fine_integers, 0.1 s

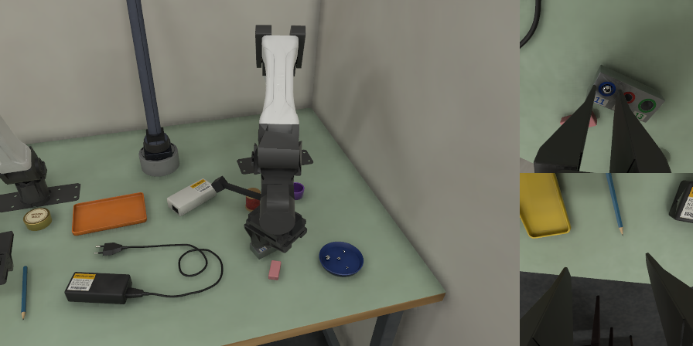R 399 -299 127, -2 0 -100, -6 100 0, 75. L 359 176 34, -2 1 -100, -57 82 2, 21. Camera 962 18 684, -77 20 -61, 25 97 0
39861,-29862,12722,906,-31190,0,7500,35924,17592,3425,9370,-29858,-225,2131

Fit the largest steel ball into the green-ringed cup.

39859,-29861,12721,907,-31189,0,7500,36489,18356,4941,9783,-29730,-217,2127
